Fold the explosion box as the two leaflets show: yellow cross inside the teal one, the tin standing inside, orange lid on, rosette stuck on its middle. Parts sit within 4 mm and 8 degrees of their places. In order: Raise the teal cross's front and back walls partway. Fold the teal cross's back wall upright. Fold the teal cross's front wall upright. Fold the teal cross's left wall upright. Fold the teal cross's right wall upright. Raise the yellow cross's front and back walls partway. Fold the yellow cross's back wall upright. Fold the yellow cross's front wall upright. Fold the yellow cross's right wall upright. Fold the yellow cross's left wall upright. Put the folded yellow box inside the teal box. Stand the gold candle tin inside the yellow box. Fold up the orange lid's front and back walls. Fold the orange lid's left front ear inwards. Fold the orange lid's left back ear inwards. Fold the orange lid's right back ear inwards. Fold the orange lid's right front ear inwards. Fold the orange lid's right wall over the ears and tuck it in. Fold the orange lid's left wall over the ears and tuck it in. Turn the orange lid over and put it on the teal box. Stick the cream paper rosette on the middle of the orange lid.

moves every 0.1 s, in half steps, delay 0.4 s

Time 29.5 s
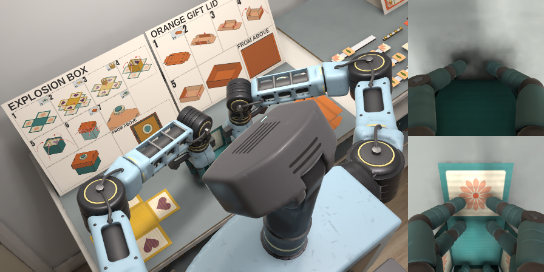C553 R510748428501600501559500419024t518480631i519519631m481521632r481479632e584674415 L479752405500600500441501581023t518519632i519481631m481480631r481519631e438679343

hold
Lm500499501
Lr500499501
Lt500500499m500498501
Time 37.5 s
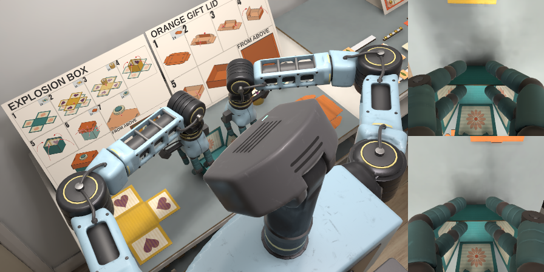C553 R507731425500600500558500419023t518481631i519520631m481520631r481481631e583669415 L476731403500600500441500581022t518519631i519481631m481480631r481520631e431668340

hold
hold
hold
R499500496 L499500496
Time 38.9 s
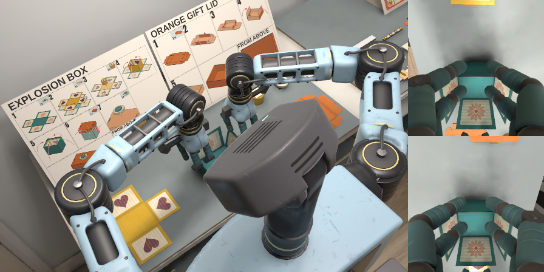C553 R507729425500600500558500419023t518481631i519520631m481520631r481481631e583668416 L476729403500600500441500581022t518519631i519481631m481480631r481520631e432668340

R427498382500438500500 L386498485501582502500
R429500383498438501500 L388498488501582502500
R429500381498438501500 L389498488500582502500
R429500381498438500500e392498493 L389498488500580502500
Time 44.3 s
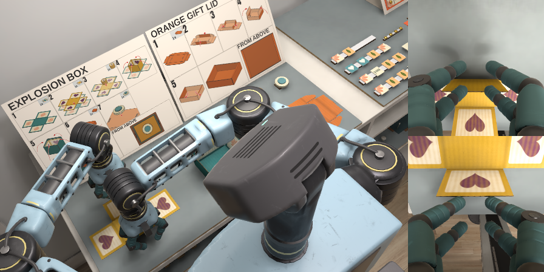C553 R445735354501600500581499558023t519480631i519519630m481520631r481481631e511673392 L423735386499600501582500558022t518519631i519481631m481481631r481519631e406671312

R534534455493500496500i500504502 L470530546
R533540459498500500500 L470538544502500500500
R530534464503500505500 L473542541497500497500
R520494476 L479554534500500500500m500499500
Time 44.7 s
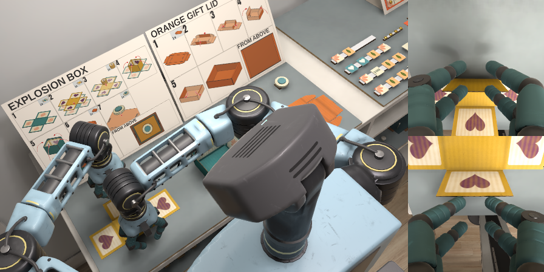C553 R448736351502600499581499558022t519480631i519518631m481520631r481481631e511674392 L420737389499600502582500558022t518519631i519481631m481481631r481520631e407672314

R510452494503506503500i500499500 L485562527507500506500r500500499
R504446524502530500500i500498499 L492550515510500509500
R504468550500556500500 L499530506
R505490569500576500500
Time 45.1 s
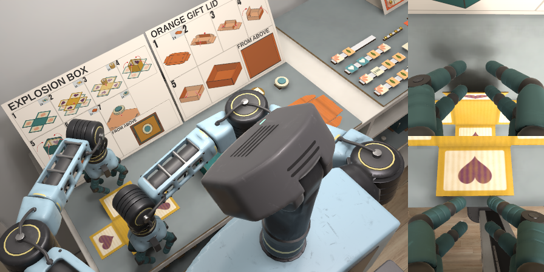C553 R452741345501600500581500558025t519481631i519522632m481520631r481481631e511676392 L415744397500600501582500558022t518519631i519481631m481480632r481520632e411675320

R505500576500586500500
R507502578500590500500
R507502576500590500500
R507504576500590500500
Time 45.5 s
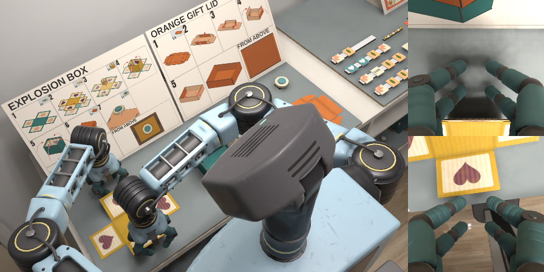C553 R452735351500600500593500536023t519481631i519520631m481520631r481481631e514673396 L414750398496600505582500558022t518519631i519481631m481480632r481520631e412678321

R507504578500590500500
R505504578502590499500
R505504578502590499500
R505512578502588500500
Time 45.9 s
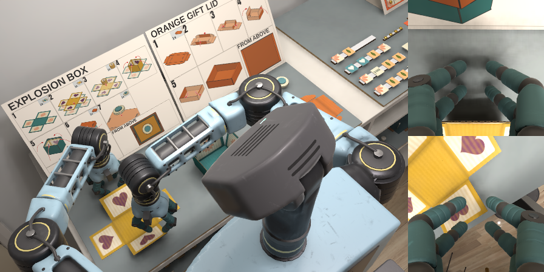C553 R453735364500600500599500485023t519481631i519520631m481520631r481481631e519673401 L414750399496600505582500558022t518519631i519481631m481480632r481520631e412678321

R506526572502584500500
R507560555500562500500
R506588533500538500500 L502498499
R505586514 L506494493497500497500
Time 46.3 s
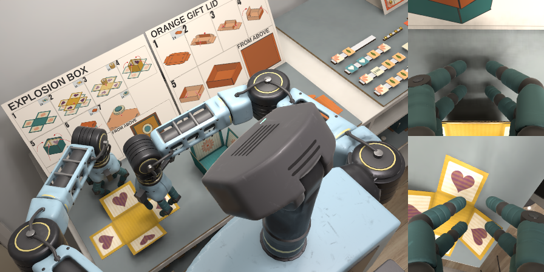C553 R453737377501600500578500438023t519481631i519520631m481520631r481481631e524674405 L414750399496600505582500558022t518519631i519481631m481480632r481520631e412678321

R503564503 L510488486493500494500
R502536499 L513478481
L516470479495500497500
Rt500499500 L519464476
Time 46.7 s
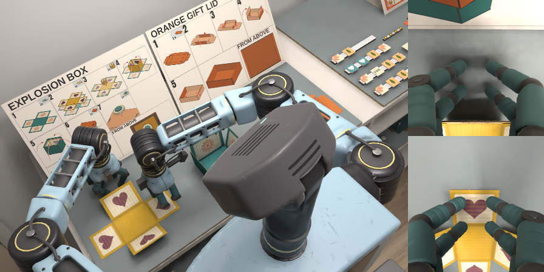C553 R454748385501600499558499418023t519481631i519520631m481520631r481481631e526679405 L414750399496600505582500558022t518519631i519481631m481480632r481520631e412678321

L520462472
L526464463
Rm500501501r500500501 L530466456
L536474447
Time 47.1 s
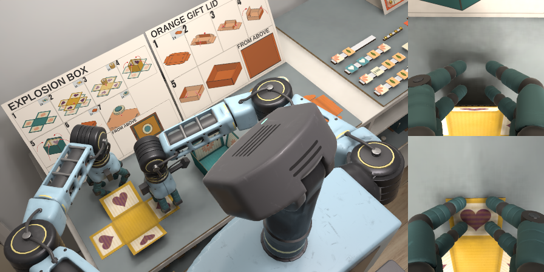C553 R454752385500600500557500418023t519481631i519519631m481519631r481480631e526681405 L416746395499600502582500558022t518519631i519481631m481480632r481520631e410676319

Rt500499501 L539486444497500497500
Rr500499501 L542502441495500497500
L542516441493500496500e488498474
L541532442491500494500
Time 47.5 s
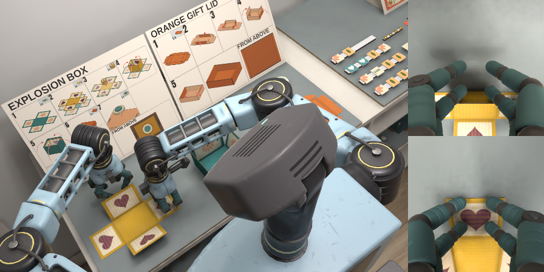C553 R454752385500600500557500418023t519481631i519520631m481519631r481481631e526681405 L421740389498600502582500558022t518519631i519481631m481480632r481520631e406673313

Ri500500501 L536542449489500493500
L526550463491500494500
L516552477493500494500m500501499
L509538490
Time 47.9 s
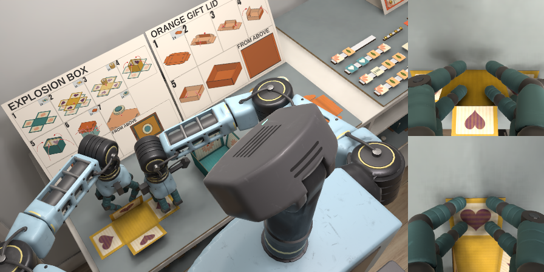C553 R454751385500600500557500418023t519481631i519520631m481519631r481481631e526681405 L428742379500600499582500558022t518519631i519481631m481480631r481520631e404673308

Rm500502501
hold
hold
Lr500500501
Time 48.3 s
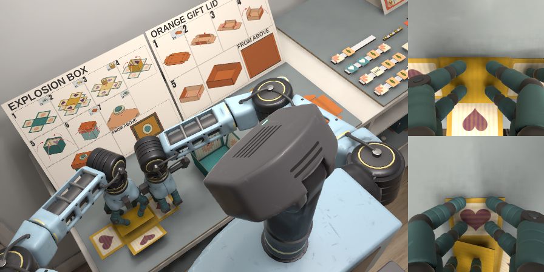C553 R454751385500600500557500418023t519481631i519519631m481519631r481481631e526681405 L431750374503600495582500558022t518519631i519481631m481481631r481520631e404676307

Lm500500501
hold
L500504498
Ri500501501m500503501
hold
Ri500501500
Rt499498500
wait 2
Rr500498501 L500472498503500503500
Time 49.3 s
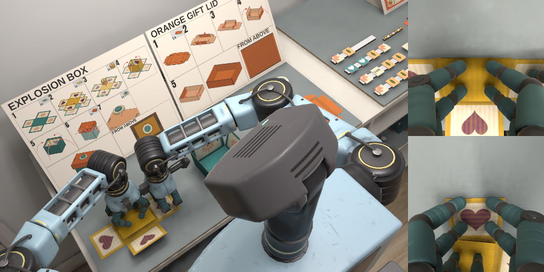C553 R454751385500600500557500418023t518480631i519519631m481519631r481481631e526681405 L431750374504600495582500558022t518519631i519481631m481480631r481519631e404677307

L500438498507500506500
Rt500499501i500501501m500503501 L500408500509500506500
Rt501499501 L506404493509500506500
L525432465
L548466432500500500500
Rt501500500 L567490408496500499500
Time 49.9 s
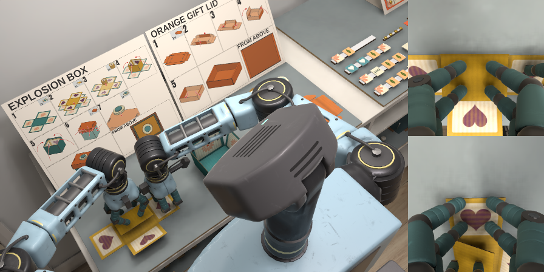C553 R454751385500600500557500418024t518480631i519520631m481519631r481481631e526681405 L431743374502600498582500558022t518519631i519481631m481480631r481520631e403673305

L574500395495500497500
L577504392493500496500e490498458
Rm500504500 L575508393493500496500
L568522404493500496500
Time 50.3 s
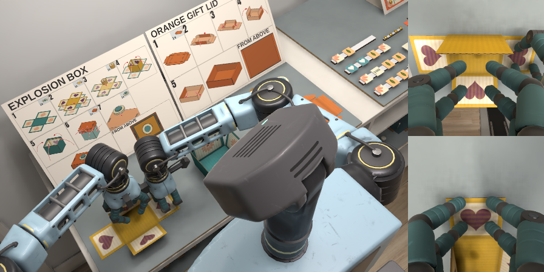C553 R454751385500600500557500418024t518480631i519520631m481519631r481481631e526681405 L437734365500600500582500558022t518519631i519481631m481480631r481520631e401670299

Rr500497500 L558542418493500496500
Ri500502500 L538574450
Rm500501500 L518594480
Rm500500501 L501574502502500500500
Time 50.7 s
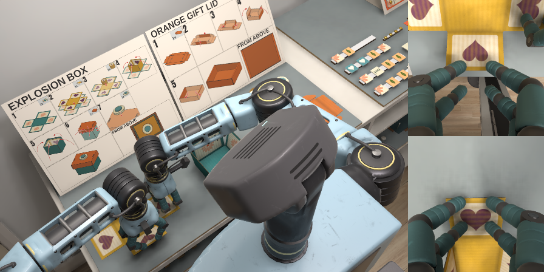C553 R454751385500600500557500418023t519480631i519519631m481521631r481481631e526681405 L449736348501600498582500558022t518519631i519481631m481480631r481520631e399671292

Rt500501500i500499500r500499500 L493536513507500504500
Rt500504499i500494499m500494499r500506499 L490496516
Rt500507498i500489497m500489497r500511497 L487476517
L484466523
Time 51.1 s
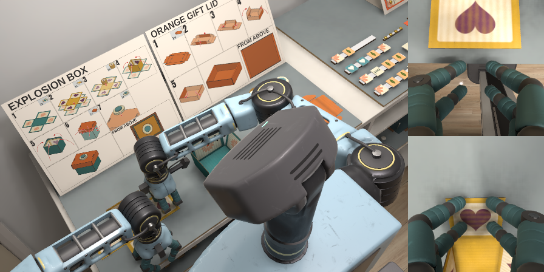C553 R454752385500600500558500418024t519480631i519520631m481522631r481480631e526681405 L454748342503600495582501558022t518519631i519481631m481480631r481520631e400677292

Ri500494498 L480462528
Rt500501500i500501500m500496500r500500501 L476462537
Rt500498501i500504501m500501501r500496501 L472466545
Rt500497502i500505502m500503502r500495502 L466474551501500502500
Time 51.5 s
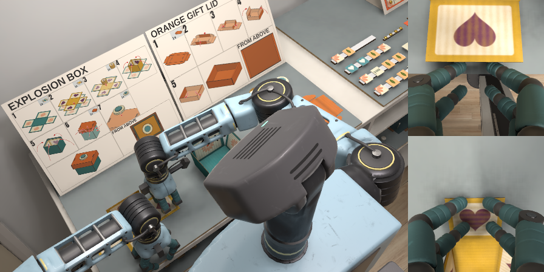C553 R454752385500600500558500418011t519485629i519512629m481517629r481488629e526681405 L451746345501600499582500558022t518519631i519481631m481480631r481520631e400676292

Rt500497502i500505502m500505502r500494502 L463486555503500503500e503484521
Rt500497502 L460500558505500503500e505494522
Ri500505501m500505501r500495501 L460516560505500503500t500501500i500499501e506498526
Rt500497501 L461530556507500506500e506508524
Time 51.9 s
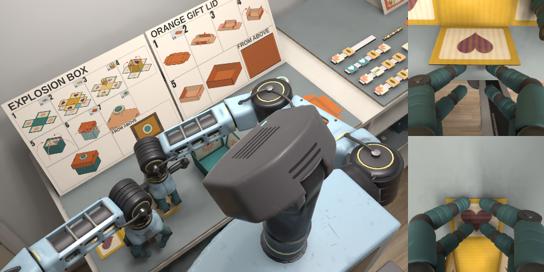C553 R453752385500600500557500418011t519485629i519512629m481512629r481488629e526681405 L447741352501600499582500558022t518519631i519481631m481480631r481520631e400673294

Rt500496501i500504501m500504501r500496501 L464542551509500506500
L476550537511500507500
L486550521
Ri500504501 L496538509505502503500
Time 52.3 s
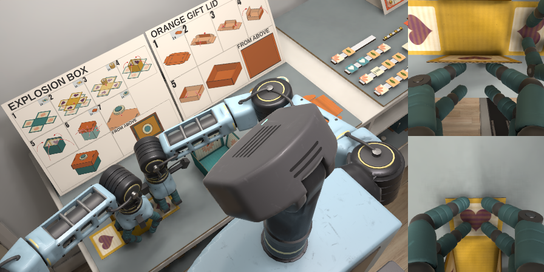C553 R454752385500600500557500418014t519485630i519515630m481515629r481485629e526681405 L440742362499600501582500558023t518520632i519480631m481480631r481520631e401672298

Lt500499500
hold
Rr500497501 Li500500499
hold
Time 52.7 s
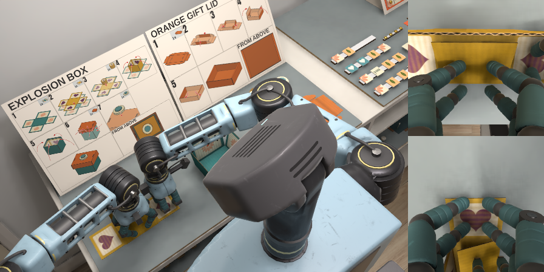C553 R454752385500600500557500418014t519485630i519515629m481515629r481485629e526681405 L436750367496600505582500558024t518520632i519480632m481480631r481520631e401676300

hold
L500504498
Lt500500499
hold
L500498498
L500470500496498499500t501500500i500500501
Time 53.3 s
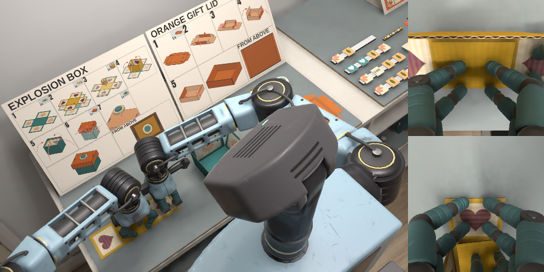C553 R454752385500600500557500418015t519484630i519516630m481516629r481484630e526681405 L436751367496600506582500557023t518519631i519480631m481480631r481520631e401676300

L502436500493498496500
L502410500491500494500t500500501
L500404500491496494500
L492430498493470494500
L483460494495442495500
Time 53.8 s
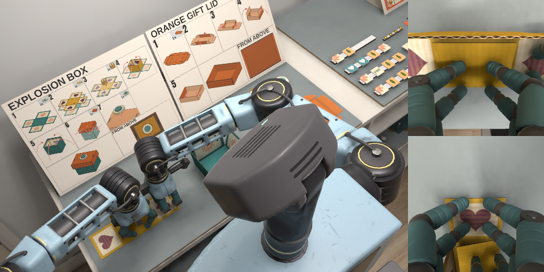C553 R454752385500600500557500418016t519484630i519516630m481516629r481484629e526681405 L436747367496600505582500558023t519520631i519480631m481480631r481520631e401674300

L475484492497418497500
L474494489498410500500
L473496491500406500500e495494480
L473498491500406500500
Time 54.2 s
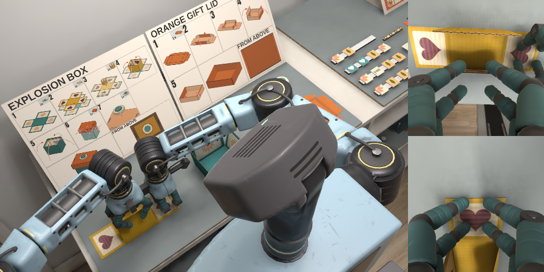C553 R454752385500600500557500418016t519484630i519516630m481516629r481484629e526681405 L435734367500600501573500568023t519519631i519480631m481480631r481520631e401670299

L473496491500406500500
L473498491500408500500
L473498491500408500500
L473500491500408500500
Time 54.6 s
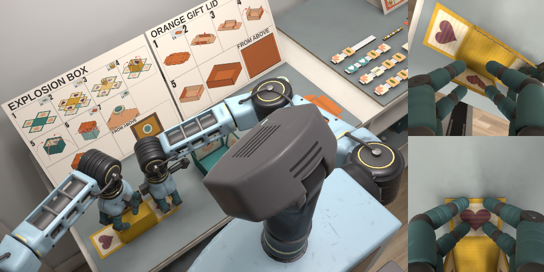C553 R454752385500600500557500418016t519484630i519516630m481516629r481484629e526681405 L431734365500600500529500596023t518519631i519480631m481480631r481520631e400670295

L473514491500412500500
L475534492500420500500
L481570493500444500500
L487598493e502530500
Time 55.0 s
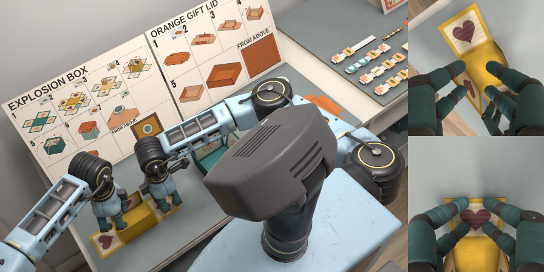C553 R454752385500600500557500418016t519484630i519516630m481516629r481484629e526681405 L426733363500600500476500597023t518519631i519480631m481480631r481520631e399670292

L495596495
L499576498
L502544499
hold
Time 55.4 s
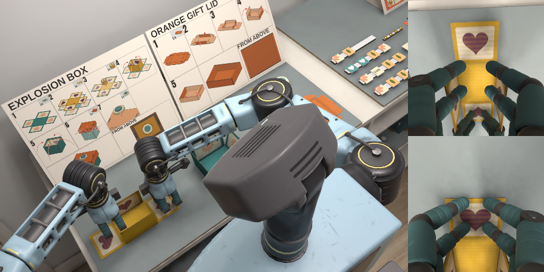C553 R454752385500600500557500418016t519484630i519516630m481516629r481484629e526681405 L422743362500600500443500582023t518519631i519480631m481480631r481520631e399674291

hold
L502508500
hold
Lr500499499
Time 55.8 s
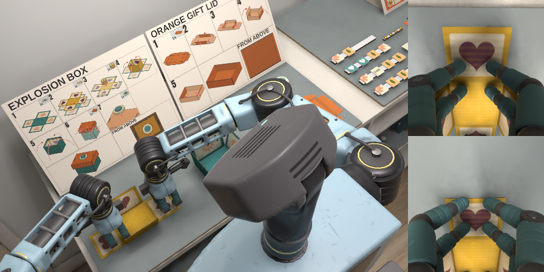C553 R454752385500600500557500418016t519484630i519516630m481516629r481484630e526681405 L422752362500600500442500582023t518519631i519480631m481481631r481520631e400676292

R511494505500498498500
R527472517503498497500 Lt500500499m500499500
R544468530504500493500
R558484540506500491500t500499501i500502501m500502501r500498501
R555510535
R535522523503500495500
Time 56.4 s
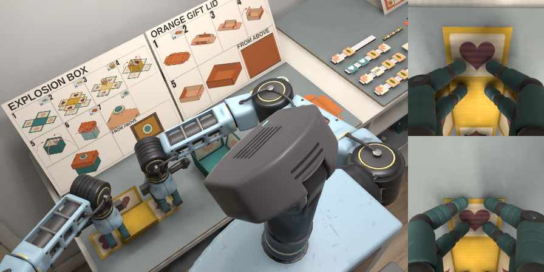C553 R455751386501600501558500418020t519482630i519518630m481517630r481482630e527680406 L422752362500600500442500582023t518519631i519480631m481481631r481519631e400676292

R513522507 Lt500500501
R495514495
R490506489 Lm500499501
Rm500501500
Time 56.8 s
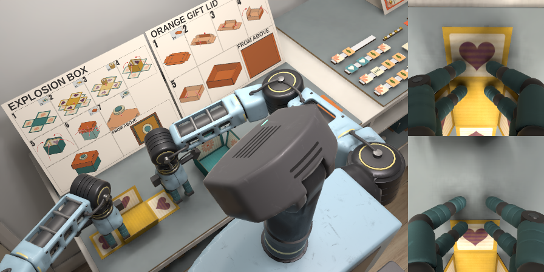C553 R463750391504600504558500418023t519481631i519520631m481519631r481481631e533679409 L422752362500600500442500582023t518519630i519480631m481481631r481519631e400676292

R495500495r500499500
R497492495 Lt500501500
R495482495
R493472494m500502501
